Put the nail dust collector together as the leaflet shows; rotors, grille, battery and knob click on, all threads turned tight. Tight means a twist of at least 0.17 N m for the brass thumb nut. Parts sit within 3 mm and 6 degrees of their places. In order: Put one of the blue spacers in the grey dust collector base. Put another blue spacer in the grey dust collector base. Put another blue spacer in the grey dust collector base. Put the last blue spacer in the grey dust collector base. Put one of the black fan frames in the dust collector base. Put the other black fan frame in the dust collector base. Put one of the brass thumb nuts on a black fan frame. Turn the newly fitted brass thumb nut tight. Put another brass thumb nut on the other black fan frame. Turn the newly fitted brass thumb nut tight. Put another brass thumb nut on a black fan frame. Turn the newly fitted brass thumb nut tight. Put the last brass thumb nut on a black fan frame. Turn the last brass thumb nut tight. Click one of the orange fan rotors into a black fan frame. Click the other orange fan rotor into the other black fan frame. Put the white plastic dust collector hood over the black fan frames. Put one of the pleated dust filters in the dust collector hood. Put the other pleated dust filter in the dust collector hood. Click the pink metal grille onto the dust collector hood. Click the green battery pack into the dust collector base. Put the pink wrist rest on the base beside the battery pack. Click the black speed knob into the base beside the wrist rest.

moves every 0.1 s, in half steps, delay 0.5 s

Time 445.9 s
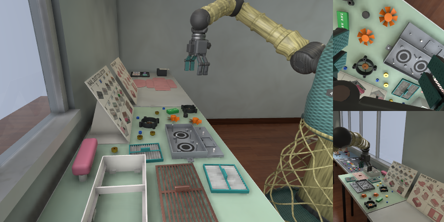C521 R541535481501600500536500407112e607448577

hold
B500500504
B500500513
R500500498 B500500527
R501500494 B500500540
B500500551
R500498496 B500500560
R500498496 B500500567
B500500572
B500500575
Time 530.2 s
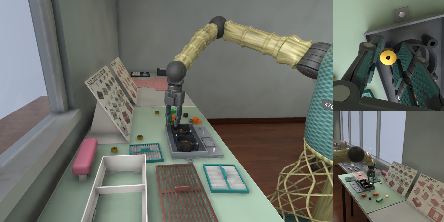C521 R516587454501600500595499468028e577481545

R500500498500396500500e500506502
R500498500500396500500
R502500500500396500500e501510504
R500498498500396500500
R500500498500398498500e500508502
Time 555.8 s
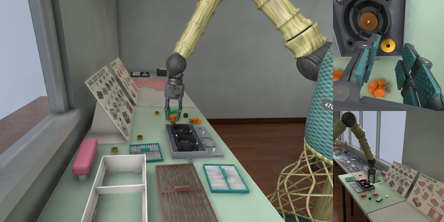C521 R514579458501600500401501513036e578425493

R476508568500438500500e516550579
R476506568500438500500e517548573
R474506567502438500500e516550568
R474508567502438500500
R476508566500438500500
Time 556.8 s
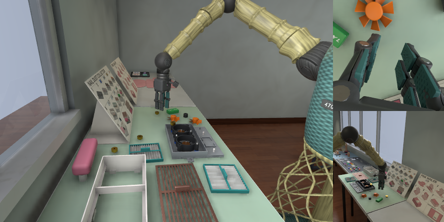C521 R501583495501600500449501414036e586451536

R494530513500486500500
R500518504
R500504500502498502500
R500498498
R502498498500500500500
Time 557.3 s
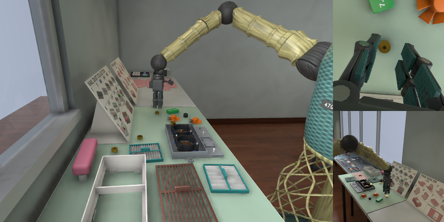C521 R496588510501600500495500400036e588463546

R500498498
hold
hold
hold
R498514498
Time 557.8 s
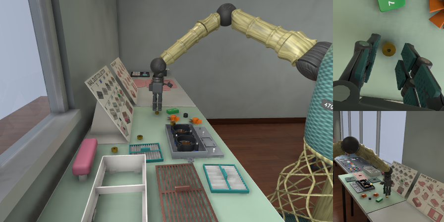C521 R496591511501600501497501400036e588464546

R499530496
R498536498e486518498
R498530498e490518501
R502516500
R502504498
hold
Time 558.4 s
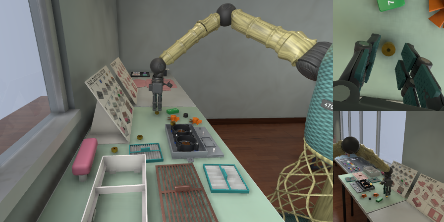C521 R495593511501600500497500400036e586465545

hold
R500500500500500500482
hold
hold
hold
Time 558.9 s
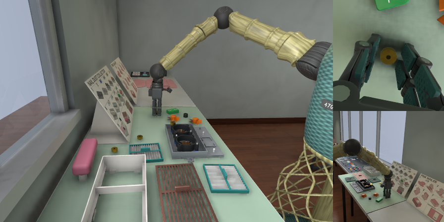C521 R495598511501600500497500400036e584467545

R502498498
R502498498500500500496
hold
hold
R500478496500496500500
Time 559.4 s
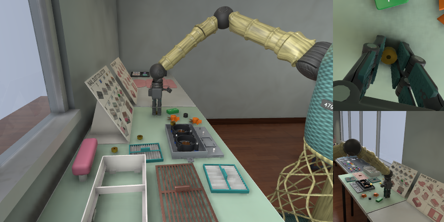C521 R495598511501600500497500400021e584468545

R503460488500488500500
R510456471500468500500
R514466455500448500500e510492503
R515478447500438500500e504500502
R516486450500434500500e500502502
R517488448500434498500e496502500
R517488446500434498500e494504497
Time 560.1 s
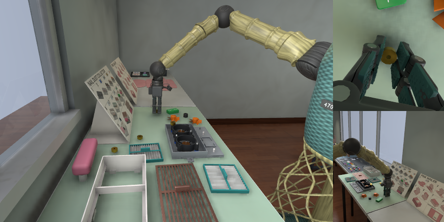C521 R496593509501600500504500400021e586464545

R517490444500434500500e495502495
R517488446500434500500e495500495
R517488444500434500500e491502493
R515488443498432500500e489502491
R515488443498434498500e489500491
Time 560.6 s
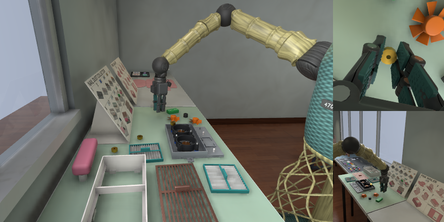C521 R499588495501600501560500420021e586464545

R517488444500434498500e487500488
R517490446500434500500e487500488
R517488446500434500500e489500489
R517486446500434500500e488500486
R517488446498434498500e486502486
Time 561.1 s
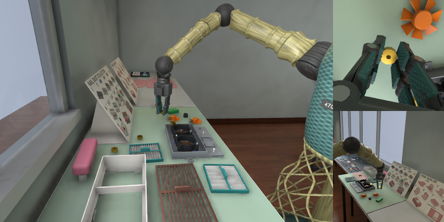C521 R503585480501600501596500472021e584464543

R517488446498434498500e484500484
R517490446500434500500e484500484
R517488446500434500500e484500484
R517488446500434500500e484500482
R517488446500434500500e482500480
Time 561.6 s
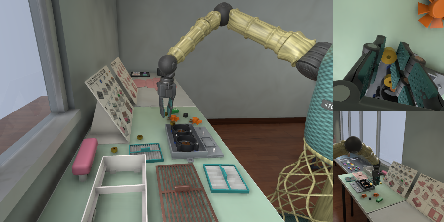C521 R508582465501600501594499534021e580464539

R517488446498434498500e481502477
R517490446498434498500e481502477
R517490446500434500500e481502477
R517490446500434500500e479502475
R517494446500434500500e479504475
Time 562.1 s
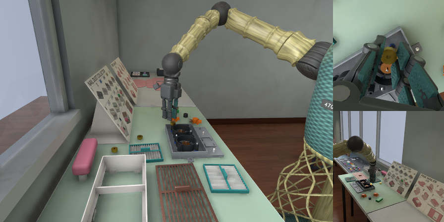C521 R512579450500600501556499583021e575464534

R514512449498440500500
R513530459498450500500
R509538475500468500500
R503536488500486500500
R502522496
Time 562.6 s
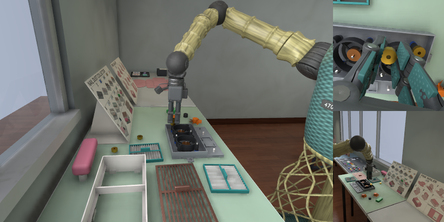C521 R516576437501600501502499600021e570464529

hold
R500498500500500500500
hold
R500500500
R500504502
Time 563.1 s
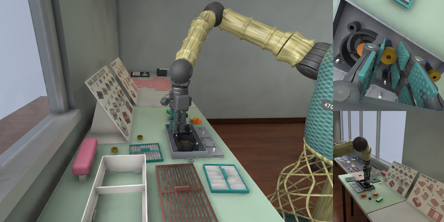C521 R518584428501600501464500593021e564468522

R502510502
R502512502e497512506
R500512500
R500508500
hold
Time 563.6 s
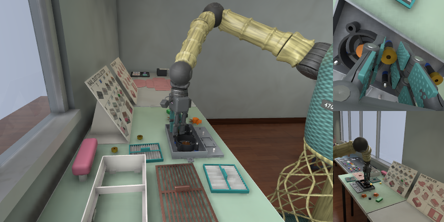C521 R518585428501600501464500593021e564468522

hold
R500502498500544500500
R500502498500588500500e499484488
R500502498500604500500
R500502500500604500500e500482486
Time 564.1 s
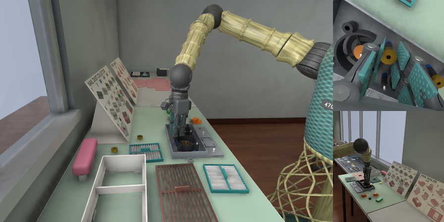C521 R519587428501600501464500593021e563470523

R500502500500604500500
R500502500500604500500e500478484
R500502500500604500500
R500502500500604500500e500476480
R500502500502606500500e501476478
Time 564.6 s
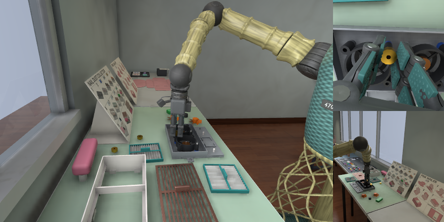C521 R519587428501600500534499594021e563465520

R500502500502606500500
R500502500502604500500e501468472
R500502500502604500500
R500502500502604500500e502466466
R500502500502606500500
